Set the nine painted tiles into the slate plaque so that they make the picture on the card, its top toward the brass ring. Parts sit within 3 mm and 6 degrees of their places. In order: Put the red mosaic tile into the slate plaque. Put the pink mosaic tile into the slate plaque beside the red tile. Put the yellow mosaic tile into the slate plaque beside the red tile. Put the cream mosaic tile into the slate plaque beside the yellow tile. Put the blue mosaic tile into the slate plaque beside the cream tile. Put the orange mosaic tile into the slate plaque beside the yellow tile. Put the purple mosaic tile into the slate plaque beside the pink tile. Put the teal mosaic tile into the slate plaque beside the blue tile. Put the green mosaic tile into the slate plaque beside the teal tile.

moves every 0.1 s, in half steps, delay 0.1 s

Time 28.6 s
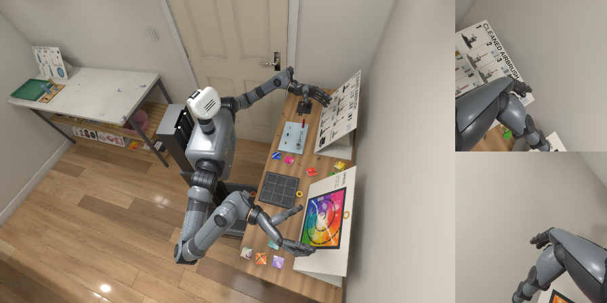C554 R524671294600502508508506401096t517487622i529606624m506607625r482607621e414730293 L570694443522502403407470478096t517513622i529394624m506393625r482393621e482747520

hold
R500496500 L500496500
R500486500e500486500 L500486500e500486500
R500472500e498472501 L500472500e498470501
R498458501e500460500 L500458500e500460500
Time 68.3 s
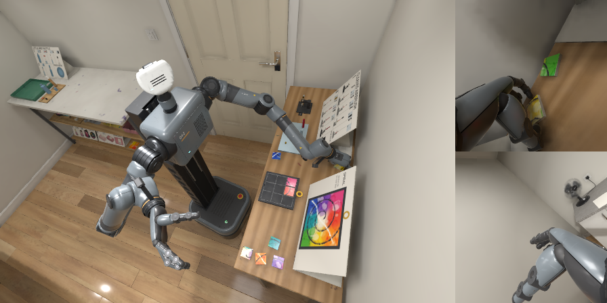C554 R448638283597502476476506403096t517487622i529606623m506607625r482607621e344697316 L601778404526591533414506551037t516490613i527418615m506456575r487459567e509704462

hold
Lt502495495i500505494
hold
Lt501495495i500504495
Lt500496498i500504498
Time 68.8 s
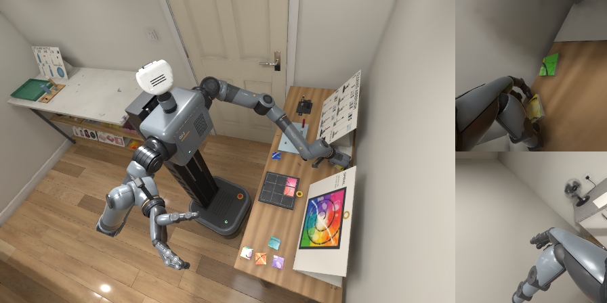C554 R448638283597502476476506403096t517487622i529606623m506607625r482607621e344697316 L601779404525591533414506551031t517486610i527422611m506456575r487459567e509705462

Lt500496499i500504499
Lt500495500i500505500
Lt500499500i500501500
Lt500497499i500503499m500500498r500500498
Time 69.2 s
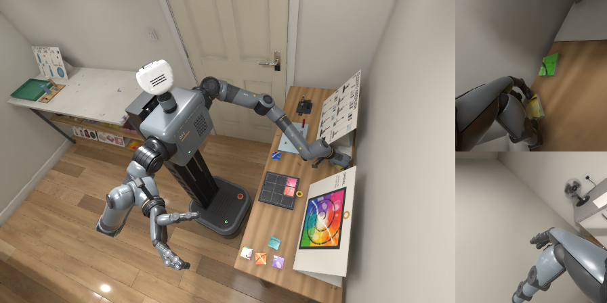C554 R448638283597502476476506403096t517487622i529606623m506607625r482607621e344697316 L601779404526591533414506551026t517483608i527425609m506456575r487459567e509705462

Lm500500497r500500497
Lt501496499i500504499
L498498501t501495499m500500497r500500497
L500490500i500505499m500500497r500500497
L496480500500504500500t500494499i499506498m500500497e509484518
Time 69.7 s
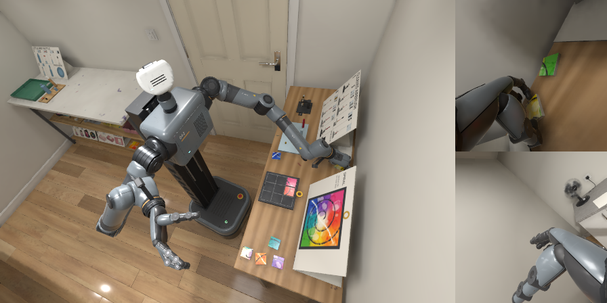C554 R448638283597502476476506403096t517487622i529606623m506607625r482607621e344697316 L601778404526591533414506551026t517482608i527425609m506456571r487459563e509705462

L484468499500510500500i499507498m500500497r500500497
L463464498502518499500
L440462496500524500500t501493499i499508498m500500497r500499497
L421462494500530500500
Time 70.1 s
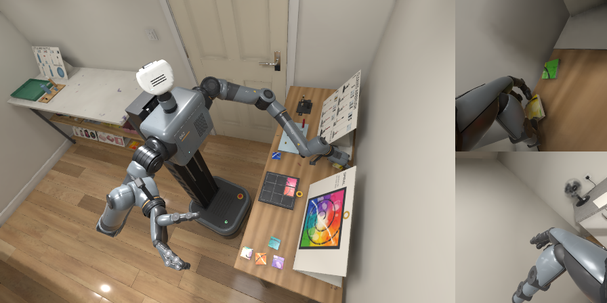C554 R448638282597502476476506403096t517487622i529606623m506607625r482607621e344697316 L598774404527591532417506555025t517482608i527425609m506456568r487459560e510701470

L409464491500534500500
L403466488500536500500m500499498r500499498
L400470487500536500500e491468563
L398476483500538500500
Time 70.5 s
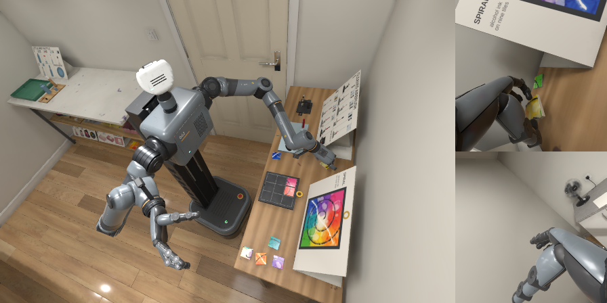C554 R448638283597502476476506403096t517487622i529606623m506607625r482607621e344697316 L579765402535591523434506575025t517482608i526426609m506456565r487458558e509697487

L397482481501538502500
L399490476501538502500
L400500469500536500500
L403512456500536500500
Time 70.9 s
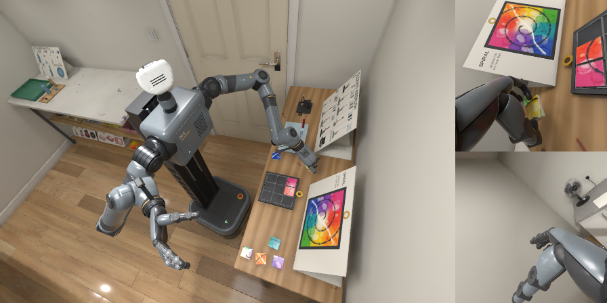C554 R448638283597502476476506403096t517487622i529606623m506607625r482607621e344697316 L557761397540591513457506590026t517482608i526426609m506455564r486458556e506692496

L414520447501536502500
L419524439499536503500e509514473
L420522437498536501500
L419518435500538500500
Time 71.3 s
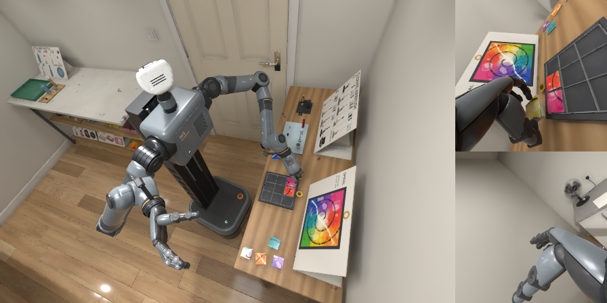C554 R448638283597502476476506403096t517487622i529606623m506607625r482607621e344697316 L538765386542591502482506598026t517482608i526426609m506455564r486458556e506695494

L421516434500536500500
L426514440498534501500
L434514448498530501500
L448512458500524500500
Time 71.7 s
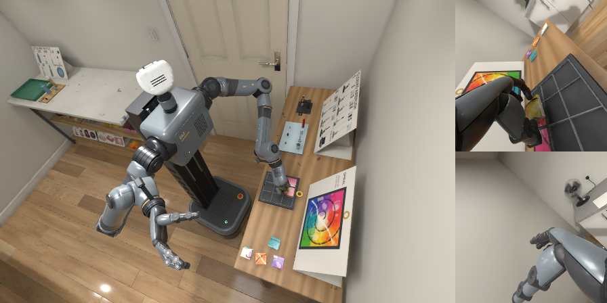C554 R448638283597502476475506403096t517487622i529606623m506607625r482607621e344697316 L523768373541591492506506600026t517482608i526426609m506455564r486458556e508699485

L461514470501518502500
L479510484500510500500
L490504494498504501500
hold
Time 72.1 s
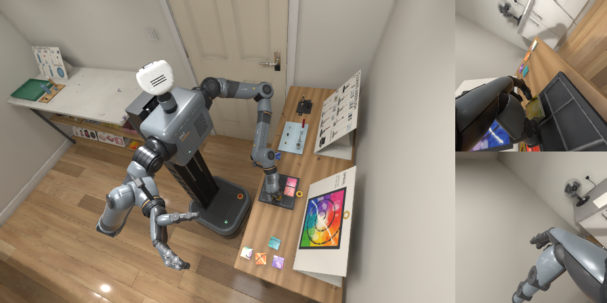C554 R448638282597502476475506403096t517487622i529606623m506607625r482607621e344697316 L513771364539591485523506597026t517482608i526426609m506455564r486458556e509701479

hold
hold
hold
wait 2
L502508495504498507500
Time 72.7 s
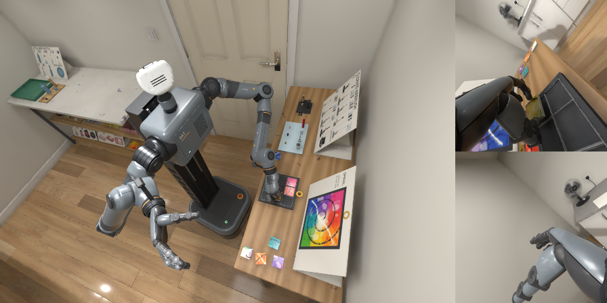C554 R448638283597502476476506403096t517487622i529606623m506607625r482607621e344697316 L512771364539591484523507597026t517482608i526426609m506455564r486458556e509701479

L504516489507498514500
L502516490505498511500t502492498m500500499
L501514497
L501514502
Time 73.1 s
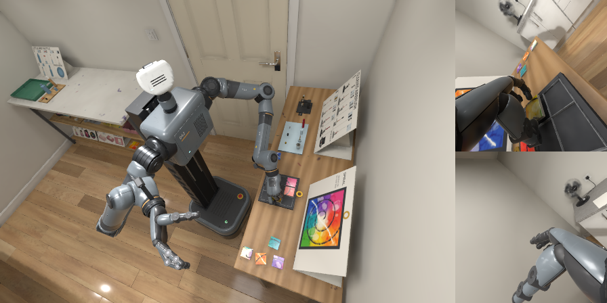C554 R448638283597502476475506403096t517487622i529606623m506607625r482607621e344697316 L513774363533594488521505598026t517482608i526426609m506455564r486458556e510700476

L501512502t501494499i499506498
L498508501t500498500i500502500
Lt500501500i500499500
Lt500502500i500498500
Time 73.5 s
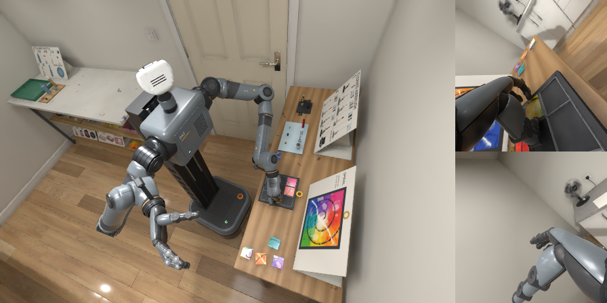C554 R448638283597502476476506403096t517487622i529606623m506607625r482607621e344697316 L513777363533594488521505598026t517482608i526425609m506455563r486458556e510701476

Lt500503500i500497500
Lt500503501i500496501m500501504r500501503
Li500498500m500500506r500502506
Lt500501500m500499507r500502507
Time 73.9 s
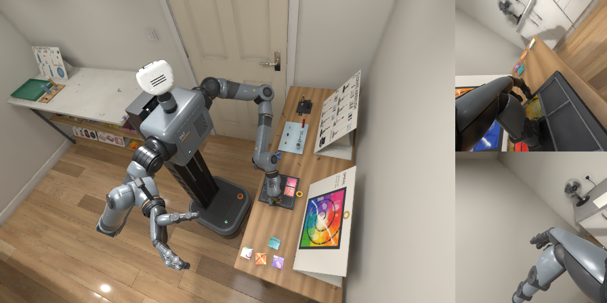C554 R448638283597502476476506403096t517487622i529606623m506607625r482607621e344697316 L513777363533594488521505598030t517485608i527423610m506456564r487458557e510701476

Lm500500506r500501506
Lm500500505r500500504
L500498500m500501504r500500503
L500490500
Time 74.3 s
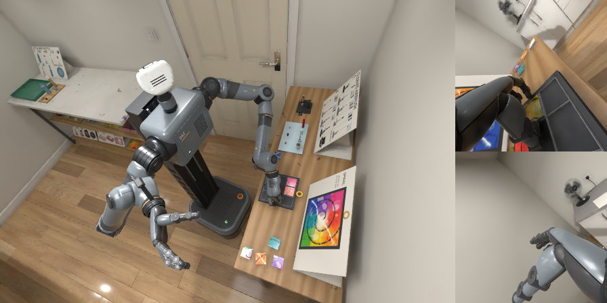C554 R448638283597502476476506403096t517487622i529606623m506607625r482607621e344697316 L513777363533594488521505598031t517486608i527422610m506456572r487460565e510701476

L499480498t500503504i500497504
L493472490t500504505i500496506
L484468477e511482481
L472470456500502500500i500498502
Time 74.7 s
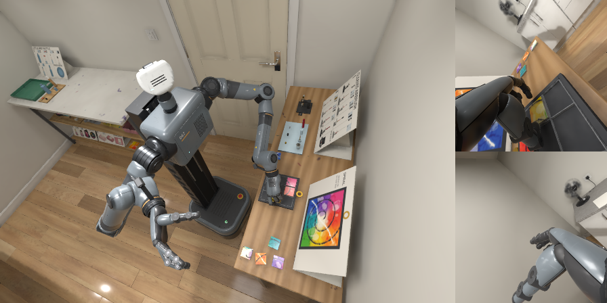C554 R448638283597502476476506403096t517487622i529606623m506607625r482607621e344697316 L512774363533594488521505598033t517487610i527420612m506456574r487460566e510700476

L461478439499502498500
L453486427
L447490419498502496500
L445492415
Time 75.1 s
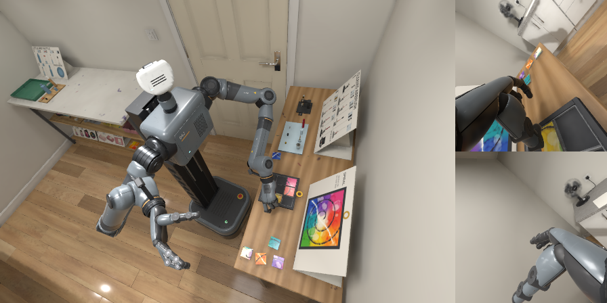C554 R448638283597502476475506403096t517487622i529606623m506607625r482607621e344697316 L506769352534593487522505597037t517490613i527417615m506456574r487460566e511700465

L445494415
L445496415498502496500
L446500417e468512416
L446502417498502496500e462506414
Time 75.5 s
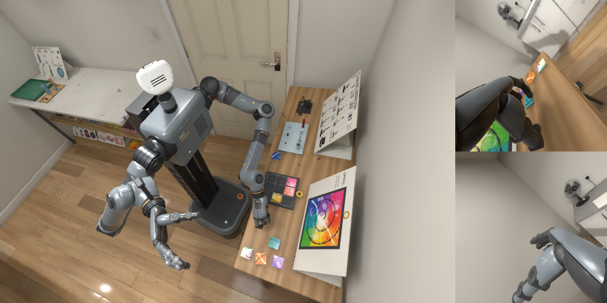C554 R448638283597502476475506403096t517487622i529606623m506607625r482607621e344697316 L493767332536592486524505597037t517490613i527417615m506456574r487460566e506705446

L446502417
L444506418496502497500
L446508422
L452510430498502496500
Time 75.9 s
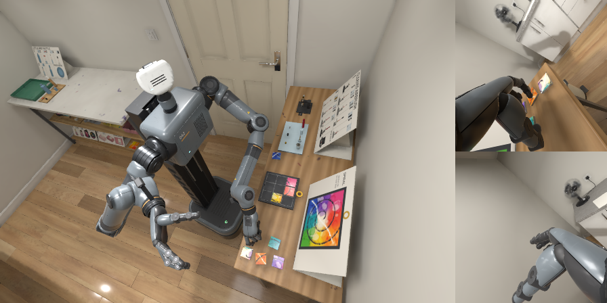C554 R448638283597502476475506403096t517487622i529606623m506607625r482607621e344697316 L482768314538591485525506597037t517490613i527417615m506456574r487460566e497707428

L460512442e447496441
L473514458e463488456
L481514471e475484468
L491508487e488490484
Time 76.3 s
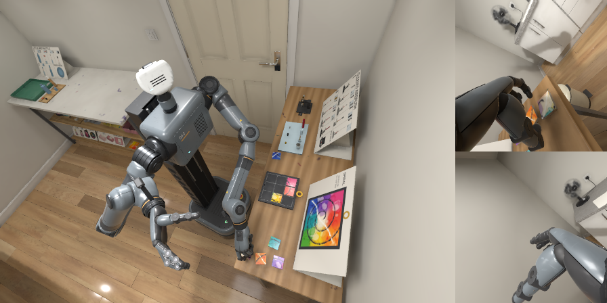C554 R448638282597502476475506403096t517487622i529606623m506607625r482607621e344697316 L473770301539591485525505597037t517490613i527417615m506456574r487460566e486706415

hold
hold
hold
hold
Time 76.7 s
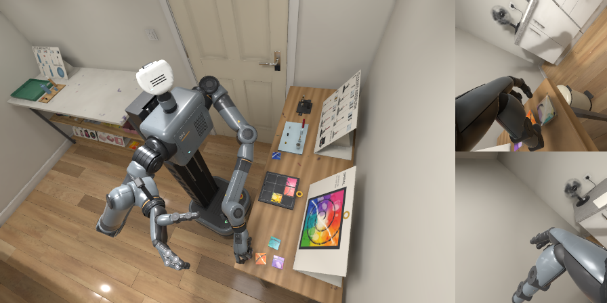C554 R448638283597502476476506403096t517487622i529606623m506607625r482607621e344697316 L472771299539591484526506596037t517490613i527417615m506456574r487460566e484704413

hold
L496514500499502498500e498496496
L492526502e495496494
L495528503e491502495
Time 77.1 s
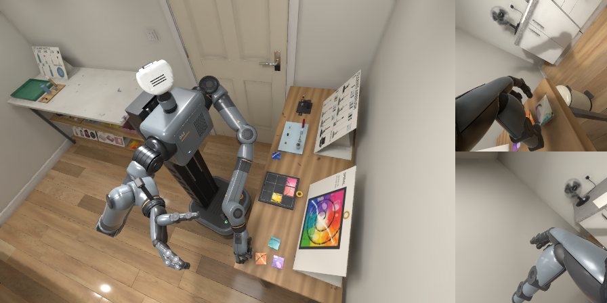C554 R448638283597502476476506403096t517487622i529606623m506607625r482607621e344697316 L472773299540590483526506596037t517490613i527417615m506456574r487460566e484704413

L496526502e488508499
L498522501
L500516500
hold
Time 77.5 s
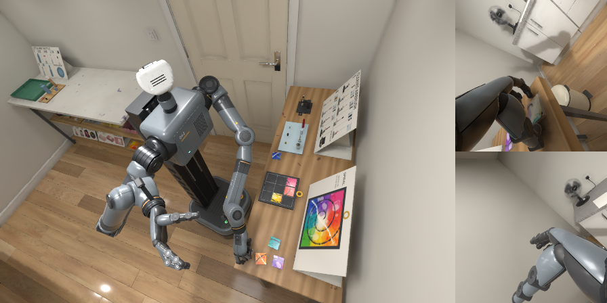C554 R448638283597502476476506403096t517487622i529606623m506607625r482607621e344697316 L471778299540590483526506596037t517490613i527417615m506456574r487460566e481705412

Lt501501501
hold
Lt502497497i500503496
Lt502495495i500505494
L502506499498500501500t501495495i500505494
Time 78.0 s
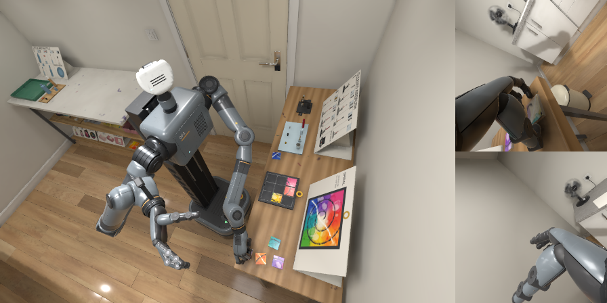C554 R448638283597502476476506403096t517487622i529606623m506607625r482607621e344697316 L471778299540590484526506596034t517488612i527419613m506456574r487460566e481705412

L500502500t500496497i500505497
Lt500496499i500504499
Lt500495499i500505500
Lt500499500i500501500
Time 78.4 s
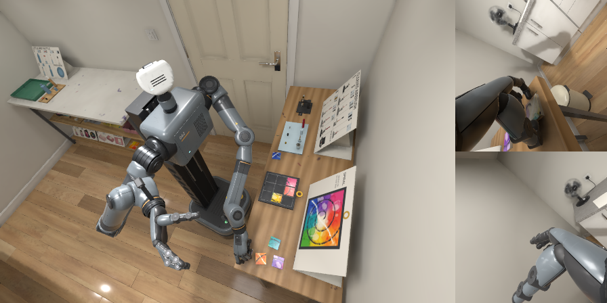C554 R448638283597502476476506403096t517487622i529606623m506607625r482607621e344697316 L471779299540590483527507596027t517483608i527424609m506456574r487460566e481706412

Lt500497499i500503499m500500499r500500499
Lm500500497r500500497
Lt501496500i500504499
L500498500m500500497r500500497
L500492500m500500497r500499498
L501484502t501495499i500504499m500500497r500499498e513482496
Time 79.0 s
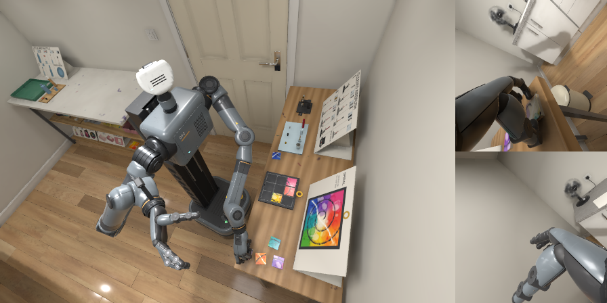C554 R448638283597502476476506403096t517487622i529606623m506607625r482607621e344697316 L471778299540590483526507596026t517482608i527425609m506456571r487460563e481706412

L504478507500494500500i499505499m500500497r500499498e521474498
L511476517500486500500t500494499r500499498e525482506
L519476531501476502500t500493498i499506498m500500497r500499497e529494519
L528476544501470502500e534500528
